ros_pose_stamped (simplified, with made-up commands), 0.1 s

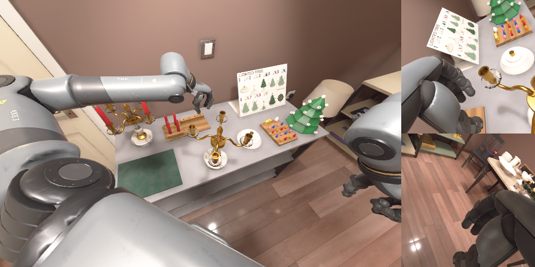R 358 -287 340, 0 -5 -100, -13 -99 5, 37, tips 16 20 123, 26 73 124, 6 74 125, -13 41 66. L 539 210 314, 2 -1 -100, -93 36 -2, 33, tips 17 -22 123, 26 -71 125, 6 -72 124, -13 -40 67. Base. Head 24 50. Camera 120 32 684, 59 26 -77, 41 -91 0
right_pose: {position: {x: 0.3583, y: -0.2873, z: 0.3399}, orientation: {x: 0.998, y: -0.065, z: 0.001, w: 0.027}}
right_gripper: {position: 0.0374}
right_thumb: {thumb_x: 0.0165, thumb_y: 0.0198, thumb_z: 0.1233}
right_index: {index_x: 0.0259, index_y: 0.0733, index_z: 0.1244}
right_middle: {middle_x: 0.0056, middle_y: 0.0739, middle_z: 0.1247}
right_ring: {ring_x: -0.0131, ring_y: 0.0405, ring_z: 0.0665}
left_pose: {position: {x: 0.5386, y: 0.2101, z: 0.3137}, orientation: {x: -0.564, y: 0.826, z: -0.009, w: 0.004}}
left_gripper: {position: 0.0331}
left_thumb: {thumb_x: 0.0172, thumb_y: -0.0218, thumb_z: 0.1233}
left_index: {index_x: 0.0257, index_y: -0.0711, index_z: 0.1247}
left_middle: {middle_x: 0.0056, middle_y: -0.0718, middle_z: 0.1243}
left_ring: {ring_x: -0.0131, ring_y: -0.0403, ring_z: 0.0672}
base: {forward: 0.0000, left: 0.0000, turn_left: 0.000}
head: {pan: 0.425, tilt: 0.873}

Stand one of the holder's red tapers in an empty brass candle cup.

right_pose: {position: {x: 0.3584, y: -0.2874, z: 0.3398}, orientation: {x: 0.998, y: -0.065, z: 0.001, w: 0.027}}
right_thumb: {thumb_x: 0.0166, thumb_y: 0.0191, thumb_z: 0.1233}
right_index: {index_x: 0.0262, index_y: 0.0731, index_z: 0.1244}
right_middle: {middle_x: 0.0056, middle_y: 0.0742, middle_z: 0.1248}
right_ring: {ring_x: -0.0133, ring_y: 0.0404, ring_z: 0.0660}
left_pose: {position: {x: 0.5462, y: 0.2398, z: 0.2896}, orientation: {x: -0.627, y: 0.779, z: -0.008, w: 0.004}}
left_gripper: {position: 0.0327}
left_thumb: {thumb_x: 0.0173, thumb_y: -0.0216, thumb_z: 0.1233}
left_index: {index_x: 0.0258, index_y: -0.0710, index_z: 0.1247}
left_middle: {middle_x: 0.0056, middle_y: -0.0711, middle_z: 0.1244}
left_ring: {ring_x: -0.0131, ring_y: -0.0403, ring_z: 0.0673}
head: {pan: 0.423, tilt: 0.873}
